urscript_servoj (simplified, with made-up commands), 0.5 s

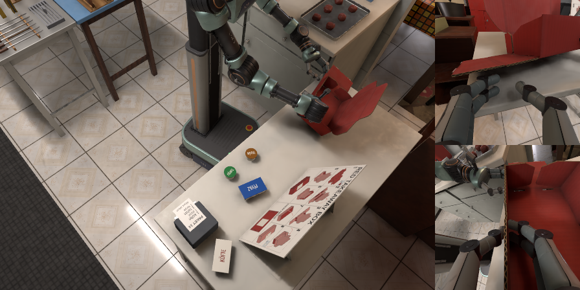R joints 19 -8 68 42 -101 17, 456 5 922, -27 74 -62, 92 1 -39, 0, tips 0 -7 144, 12 7 146, -12 7 146. L joints -26 11 92 101 -25 -10, 433 204 865, 83 -43 -37, -46 -89 0, 26, tips 0 22 145, 12 -21 147, -12 -21 147. Torso joints 852. Base. Camera 587 -953 2024, -27 41 -87, 83 56 1
right: servoj([0.3373, -0.1477, 1.1835, 0.7358, -1.7662, 0.2966])
right: rq_move(255)
right: set_thumb([0.000, -0.007, 0.144])
right: set_index([0.012, 0.007, 0.146])
right: set_middle([-0.012, 0.007, 0.146])
left: servoj([-0.4492, 0.1939, 1.6081, 1.7565, -0.4320, -0.1761])
left: rq_move(202)
left: set_thumb([0.000, 0.022, 0.145])
left: set_index([0.012, -0.021, 0.147])
left: set_middle([-0.012, -0.021, 0.147])
set_torso([0.852])
set_base([0.000, 0.000, 0.0000])

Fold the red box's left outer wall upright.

right: servoj([0.2060, -0.1385, 1.2799, 0.7597, -1.6300, 0.1222])
right: set_thumb([0.000, 0.023, 0.123])
right: set_index([0.012, -0.018, 0.132])
right: set_middle([-0.012, -0.019, 0.131])
left: servoj([-0.3862, 0.1792, 1.6028, 1.5267, -0.4280, -0.0061])
left: rq_move(190)
left: set_thumb([0.000, 0.025, 0.145])
left: set_index([0.012, -0.024, 0.147])
left: set_middle([-0.012, -0.024, 0.147])
